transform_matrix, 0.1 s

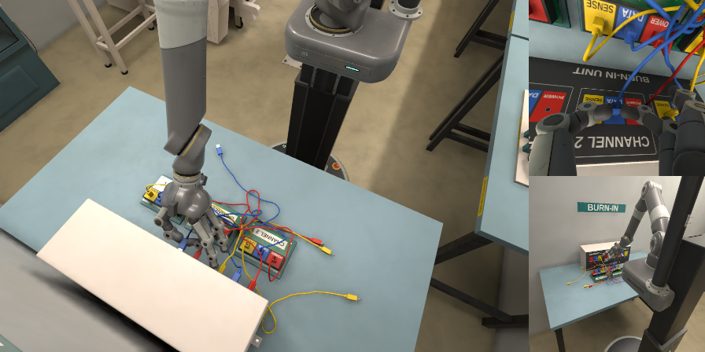R 677 -124 127, 56 11 -82, -13 99 5, 10, tips 0 -19 157, 30 94 176, 0 15 160, -30 94 176. Base. Camera 778 135 839, -44 -20 -87, -43 90 1
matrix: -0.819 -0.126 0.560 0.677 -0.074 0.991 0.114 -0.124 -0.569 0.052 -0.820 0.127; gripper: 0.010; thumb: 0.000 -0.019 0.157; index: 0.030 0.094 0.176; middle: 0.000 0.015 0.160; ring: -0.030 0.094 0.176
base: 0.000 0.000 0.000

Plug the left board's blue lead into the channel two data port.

matrix: -0.819 -0.126 0.560 0.680 -0.074 0.991 0.114 -0.124 -0.570 0.052 -0.820 0.127; gripper: 0.000; thumb: 0.000 -0.005 0.148; middle: 0.000 -0.006 0.149
